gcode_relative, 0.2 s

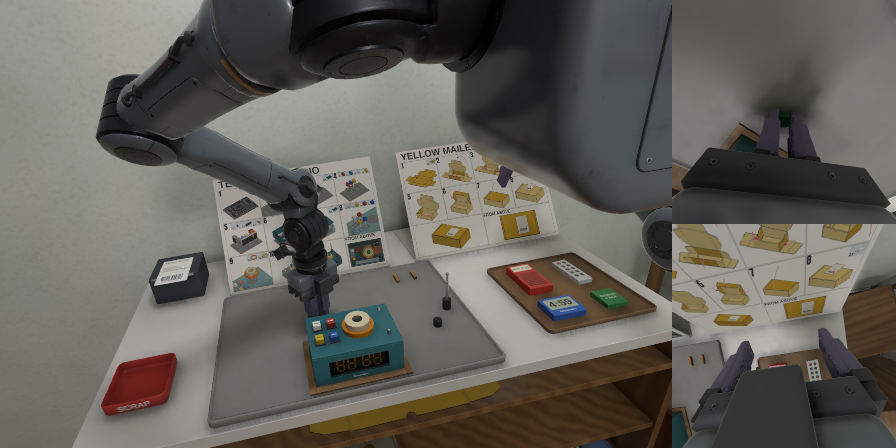R 537 -260 214, 42 0 -91, 0 -100 0, 94. L 400 285 33, 0 0 -100, 49 -87 0, 17. Base. Camera -278 320 557, 90 -12 -42, -18 -98 -10

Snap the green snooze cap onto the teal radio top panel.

T2 G91 G1 X-1.8 Y-1.5 Z14.7 A0.0 B0.0 C1.0 S0.4
